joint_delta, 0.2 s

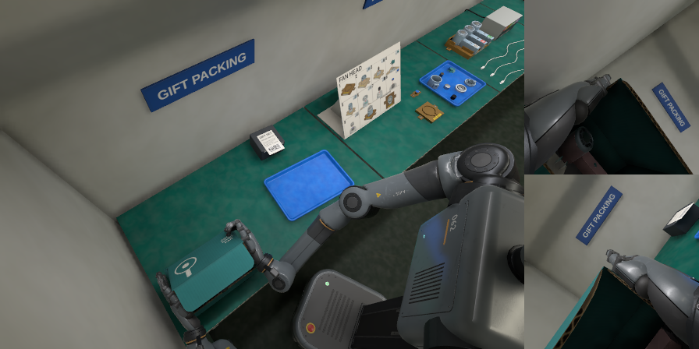R joints 49 -4 -114 38 -28 -90 -130, 594 86 957, 88 45 13, 44 -89 9, 0, tips 64 96 79, 27 81 104, 6 85 111, -15 74 103. L joints 27 34 -58 37 24 64 119, 619 231 939, 17 -98 12, -98 -18 -7, 27, tips 55 -104 74, 33 -143 96, 6 -153 102, -22 -144 97. Torso joints 789. Base. Camera 382 272 1838, 21 -45 -87, -89 -46 2

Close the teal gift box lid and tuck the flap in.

R497496500496502503500500t501499500i500499500m500500500r500500501 L500500500500499499500499t501500500i500500499m500501500r500500500 B500500500
